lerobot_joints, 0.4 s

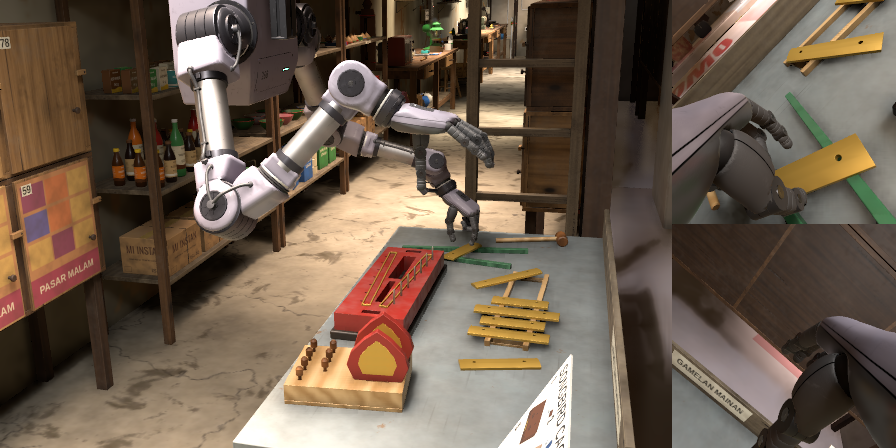R joints 11 27 132 23 -80 11, 522 -326 439, 36 1 -93, 92 14 36, 96, tips 15 -12 123, 26 105 124, 5 106 125, -16 106 122, -40 102 103. L joints -2 36 72 62 -42 -39, 422 510 53, 0 -1 -100, -96 26 0, 28, tips 15 -16 124, 23 -76 125, 5 -43 74, -11 -40 66, -27 -38 60. Torso joints 638. Base. Camera 714 -1580 728, -29 91 -29, 95 30 -3
{"right_j1.pos": 10.8, "right_j2.pos": 27.2, "right_j3.pos": 131.7, "right_j4.pos": 23.3, "right_j5.pos": -80.4, "right_j6.pos": 11.1, "right_grip.pos": 100, "right_thumb_x.pos": 15.0, "right_thumb_y.pos": -12.1, "right_thumb_z.pos": 123.1, "right_index_x.pos": 25.9, "right_index_y.pos": 105.4, "right_index_z.pos": 124.4, "right_middle_x.pos": 5.0, "right_middle_y.pos": 106.3, "right_middle_z.pos": 125.3, "right_ring_x.pos": -16.1, "right_ring_y.pos": 106.2, "right_ring_z.pos": 121.7, "right_little_x.pos": -39.7, "right_little_y.pos": 102.0, "right_little_z.pos": 103.2, "left_j1.pos": -1.9, "left_j2.pos": 36.1, "left_j3.pos": 72.2, "left_j4.pos": 61.6, "left_j5.pos": -42.1, "left_j6.pos": -39.3, "left_grip.pos": 30, "left_thumb_x.pos": 14.5, "left_thumb_y.pos": -16.5, "left_thumb_z.pos": 124.4, "left_index_x.pos": 23.1, "left_index_y.pos": -76.2, "left_index_z.pos": 125.5, "left_middle_x.pos": 5.0, "left_middle_y.pos": -43.4, "left_middle_z.pos": 74.3, "left_ring_x.pos": -11.3, "left_ring_y.pos": -39.9, "left_ring_z.pos": 66.1, "left_little_x.pos": -27.0, "left_little_y.pos": -37.6, "left_little_z.pos": 60.0, "t1.pos": 637.6, "forward.pos": 0.0, "left.pos": 0.0, "turn_left.pos": 0.0}

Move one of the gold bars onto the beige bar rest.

{"right_j1.pos": 10.8, "right_j2.pos": 27.3, "right_j3.pos": 131.7, "right_j4.pos": 23.4, "right_j5.pos": -80.3, "right_j6.pos": 11.1, "right_grip.pos": 100, "right_thumb_x.pos": 15.0, "right_thumb_y.pos": -12.0, "right_thumb_z.pos": 123.1, "right_index_x.pos": 25.9, "right_index_y.pos": 105.4, "right_index_z.pos": 124.4, "right_middle_x.pos": 5.0, "right_middle_y.pos": 106.3, "right_middle_z.pos": 125.3, "right_ring_x.pos": -16.1, "right_ring_y.pos": 106.2, "right_ring_z.pos": 121.8, "right_little_x.pos": -39.7, "right_little_y.pos": 102.0, "right_little_z.pos": 103.2, "left_j1.pos": -1.7, "left_j2.pos": 35.9, "left_j3.pos": 71.8, "left_j4.pos": 61.2, "left_j5.pos": -42.0, "left_j6.pos": -39.5, "left_grip.pos": 29, "left_thumb_x.pos": 14.8, "left_thumb_y.pos": -17.1, "left_thumb_z.pos": 124.3, "left_index_x.pos": 22.6, "left_index_y.pos": -75.5, "left_index_z.pos": 125.8, "left_middle_x.pos": 5.0, "left_middle_y.pos": -43.6, "left_middle_z.pos": 74.9, "left_ring_x.pos": -11.3, "left_ring_y.pos": -39.9, "left_ring_z.pos": 65.4, "left_little_x.pos": -27.0, "left_little_y.pos": -37.4, "left_little_z.pos": 60.4, "t1.pos": 637.6, "forward.pos": 0.0, "left.pos": 0.0, "turn_left.pos": 0.0}
